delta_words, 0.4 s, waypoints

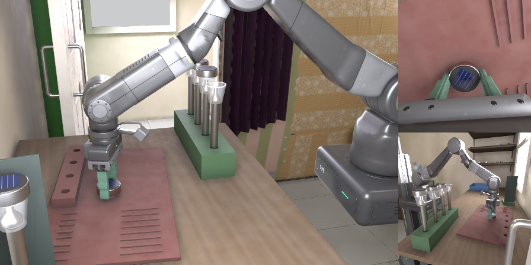R -204 498 842, 0 100 0, -9 0 -100, 54. Camera 527, 1 39 92, 100 -1 0

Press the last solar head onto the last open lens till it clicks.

R right 1 up 15 away 2 tipaway 0 close 13
